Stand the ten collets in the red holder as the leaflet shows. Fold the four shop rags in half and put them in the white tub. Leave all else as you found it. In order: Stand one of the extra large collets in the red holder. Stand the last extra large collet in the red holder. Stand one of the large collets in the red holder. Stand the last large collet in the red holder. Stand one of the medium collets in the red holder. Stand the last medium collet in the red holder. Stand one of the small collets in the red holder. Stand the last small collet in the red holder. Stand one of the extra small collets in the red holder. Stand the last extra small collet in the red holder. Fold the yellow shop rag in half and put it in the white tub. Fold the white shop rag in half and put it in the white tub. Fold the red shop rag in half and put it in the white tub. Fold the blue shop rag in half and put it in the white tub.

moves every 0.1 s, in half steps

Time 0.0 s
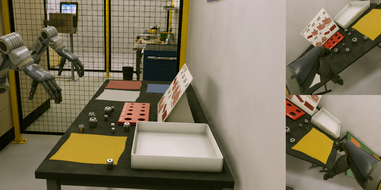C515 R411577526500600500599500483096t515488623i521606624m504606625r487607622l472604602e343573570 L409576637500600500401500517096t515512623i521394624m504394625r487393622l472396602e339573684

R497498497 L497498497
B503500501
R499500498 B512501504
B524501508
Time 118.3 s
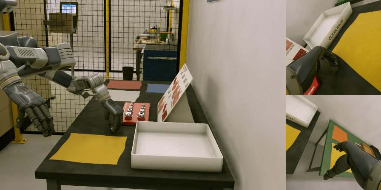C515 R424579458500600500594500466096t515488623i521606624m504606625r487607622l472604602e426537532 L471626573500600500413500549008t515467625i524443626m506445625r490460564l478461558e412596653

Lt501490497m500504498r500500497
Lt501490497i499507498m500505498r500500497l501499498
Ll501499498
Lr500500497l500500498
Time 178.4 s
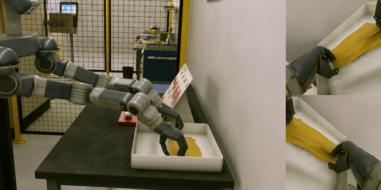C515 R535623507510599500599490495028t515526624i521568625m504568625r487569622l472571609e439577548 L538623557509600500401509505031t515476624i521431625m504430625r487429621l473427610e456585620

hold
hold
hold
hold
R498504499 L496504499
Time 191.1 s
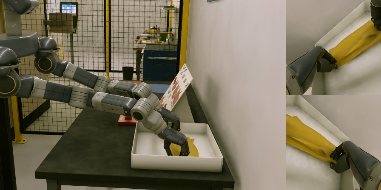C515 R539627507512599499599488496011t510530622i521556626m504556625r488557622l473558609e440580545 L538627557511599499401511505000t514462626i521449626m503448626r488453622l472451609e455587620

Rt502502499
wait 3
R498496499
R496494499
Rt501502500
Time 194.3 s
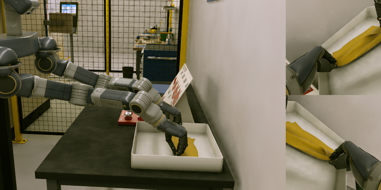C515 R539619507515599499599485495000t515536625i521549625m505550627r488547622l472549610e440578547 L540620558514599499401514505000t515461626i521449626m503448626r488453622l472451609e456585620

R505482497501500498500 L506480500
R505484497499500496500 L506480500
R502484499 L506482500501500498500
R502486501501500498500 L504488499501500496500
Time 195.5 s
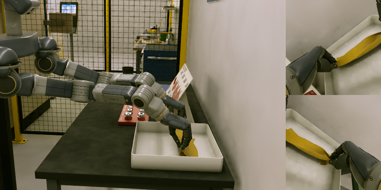C515 R542612507519598499598481495000t515536625i521549625m505550627r488547622l472549610e442574546 L544613558519598499402519505000t515461626i521449626m503448626r488453622l472451609e458581619

R515474500500500494500 L515474500500500494500
R515474500499500496500 L515476500499500496500
R513476499499500496500 L515476500500500494500
R513476497500500494500 L515474498e507480491
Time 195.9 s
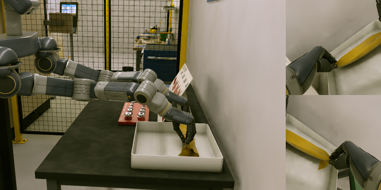C515 R547607506523597499597477495000t515536625i521549625m505550627r488547622l472549610e443573545 L549607557523597498403523505000t515461626i521449626m503448626r488453622l472451609e459579618

R515476498500500494500 L517476498500500494500e509478490
R516476500500500494500 L517476498500500494500
R518478501500500494500 L517478498500500494500
R519480499 L517478498
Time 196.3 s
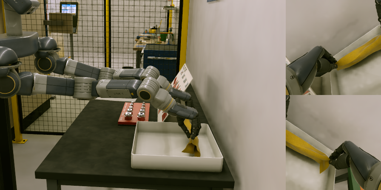C515 R551602507527596499596473495000t515536625i521549625m505550627r488547622l472549610e444571543 L553603557527596498404527505000t515461626i521449626m503448626r488453622l472451609e460575616

R519480497500500494500 L518480501499500496500
R519480499 L521480500500500494500
R519482499500498494500 L521482500500500494500
R521484500500498494500 L523482498500500494500t506457476
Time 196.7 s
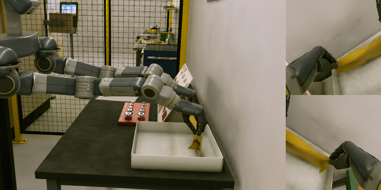C515 R556598506531595499595469496000t515536625i521549625m505550627r488547622l472549610e447569540 L559598557531595498405531505000t515460626i521448626m503449625r488453622l472451609e461572614

R523486500500500494500 L523486500500500494500
R523488498 L523488498500500494500
R523490498502500494500 L525488501500500494500
R523488498500500494500 L523488498500500494500
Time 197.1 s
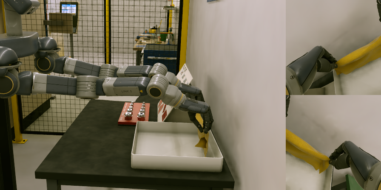C515 R562596506534594499594465496000t515536625i521548625m505550627r488547622l472549610e449567536 L565596557535594498406535505000t515460626i521448626m503449625r488453622l472451609e462570610

R521490500500500494500 L521492500
R519492499 L518492501499500496500
R515494500501500496500 L515492500
R509496498 L508496500501498496500
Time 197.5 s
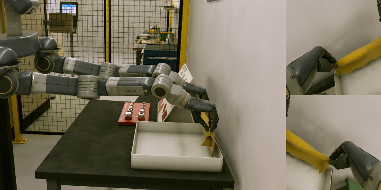C515 R567594506537593499593463496000t515536625i521548625m505550627r488547622l472549610e451566532 L570595556537593497407537505000t515460626i521448626m503449625r488453622l472451609e462567605

R502498501 L502498499
R498496499499500498500 L499498502501500498500
hold
hold
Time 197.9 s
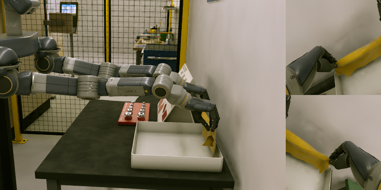C515 R568594506538592498592462496000t515536625i521548625m505550627r488547622l472549610e451566531 L570594557538593498407538505000t515460626i521448626m503449625r488453622l472451609e462567604

hold
hold
hold
hold
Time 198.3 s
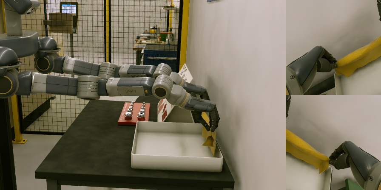C515 R568594506538592498592462496000t515536625i521548625m505550627r488547622l472549610e451566531 L570595557538593498408538505000t515460626i521448626m503449625r488453622l472451609e462567604

R496498501 L494498500
hold
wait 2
R496498499
Re503490497 L496498501
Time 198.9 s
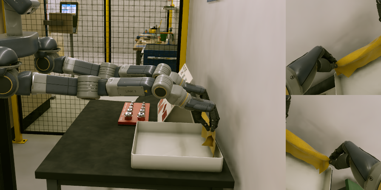C515 R567594506538592498592462496000t515536625i521548625m505550627r488547622l472549610e451566532 L570595557538593498408538505000t515460626i521448626m503449625r488453622l472451609e462567605

hold
hold
hold
hold
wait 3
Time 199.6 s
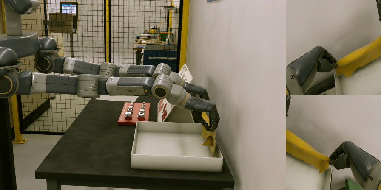C515 R567594506538592498592462496000t515536625i521548625m505550627r488547622l472549610e451565532 L570594557538593498408538505000t515460626i521448626m503449625r488453622l472451609e462567605

R485496500501500502500 L485496500499500502500
R475494501 L475494501499500504500
R462490504501500504500 L462492504501500504500
R453490504500500506500 L453490504500500506500
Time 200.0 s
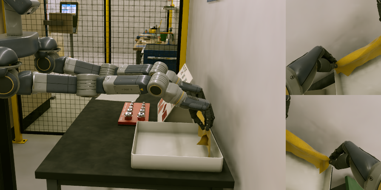C515 R562593506535594499593465496000t515536625i521548625m505550627r488547622l472549610e449565536 L564594557535594498406535505000t515460626i521448626m503449625r488453622l472451609e462569609

R449490503500500508500 L449488503500500508500e498504531
R450490501500500508500 L449488503500500508500e498500531
R452490501500500508500 L451490503502500507500
R451490503500500508500 L451492503502500509500
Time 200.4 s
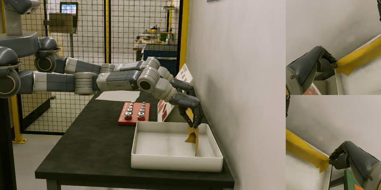C515 R551591507530595499595470496000t515536625i521548625m505550627r488547622l472549610e445566543 L554592558530595499405530505000t515460626i521448626m503449625r488453622l472451609e461570616

R452488501500500508500 L452490501500500508500
R452490501500500506500 L451488503500500508500
R452490501500500506500 L449488503500500508500
R449490503500500508500e488488520 L452488501500500508500
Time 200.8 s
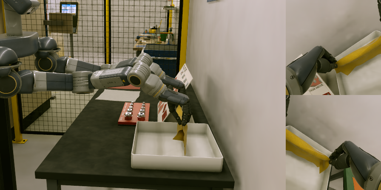C515 R540589507525597499597475495000t515536625i521549625m505550627r488547622l472549610e442566549 L543589558524597498403524505000t515460626i521448626m503449625r488453622l472451609e460572621

R450488501502500509500 L452490501502500507500
R452490501502500509500 L451490503502500507500
R452492501500500508500 L452490501500500508500e499496512
R452490501500500508500 L452490501500500508500
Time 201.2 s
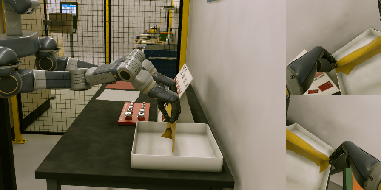C515 R530587508520598499598480495000t515536625i521549625m505550627r488547622l472549610e438564554 L533587559519598499402519505000t515460625i521448626m503449625r488453622l472451609e460572624

R452488501500500508500 L452490501500500508500
R451490503500500508500 L452490501500500508500
R452490501500500508500 L452490501502500509500
R452490501502500509500e488490513 L451490503502500507500
